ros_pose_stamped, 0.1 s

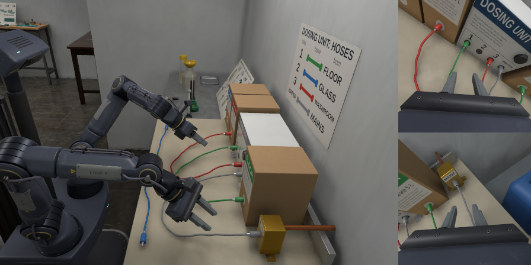R 595 -314 952, 72 -9 -69, -40 -87 -30, 37. L 589 87 952, 73 6 -68, 37 -87 32, 37. Base. Camera 528 -839 1537, 5 86 -50, 100 -3 4
right_pose: {position: {x: 0.5948, y: -0.3138, z: 0.9516}, orientation: {x: -0.885, y: 0.251, z: -0.387, w: 0.060}}
right_gripper: {position: 0.0368}
left_pose: {position: {x: 0.5887, y: 0.0872, z: 0.9523}, orientation: {x: 0.885, y: 0.241, z: 0.391, w: 0.075}}
left_gripper: {position: 0.0371}
base: {forward: 0.0000, left: 0.0000, turn_left: 0.000}

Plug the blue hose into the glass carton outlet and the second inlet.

right_pose: {position: {x: 0.5694, y: -0.3122, z: 0.9526}, orientation: {x: -0.871, y: 0.309, z: -0.382, w: 0.009}}
left_pose: {position: {x: 0.5635, y: 0.1221, z: 0.9530}, orientation: {x: 0.873, y: 0.301, z: 0.383, w: 0.018}}
base: {forward: 0.0001, left: 0.0000, turn_left: 0.000}
